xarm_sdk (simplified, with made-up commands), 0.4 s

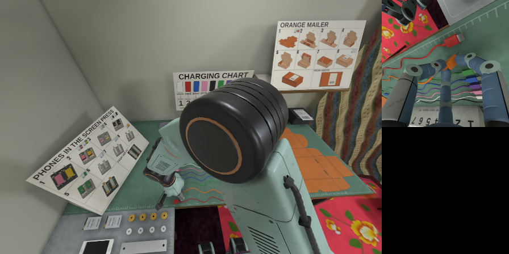R 285 225 40, -1 -23 -97, 89 45 -12, 13, tips 0 -7 146, 23 14 147, -8 6 146. Base. Camera 55 201 695, 70 -8 -71, -12 -99 0
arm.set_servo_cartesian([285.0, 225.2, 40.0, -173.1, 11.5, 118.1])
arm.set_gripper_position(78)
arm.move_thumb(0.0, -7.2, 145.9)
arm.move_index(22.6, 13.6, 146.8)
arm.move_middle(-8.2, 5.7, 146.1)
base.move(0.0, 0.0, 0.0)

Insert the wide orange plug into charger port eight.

arm.set_servo_cartesian([284.1, 210.1, 43.8, -158.0, 33.0, 123.9])
arm.set_gripper_position(0)
arm.move_thumb(0.0, 3.2, 140.6)
arm.move_index(7.5, 4.4, 139.8)
arm.move_middle(5.4, -3.1, 137.6)
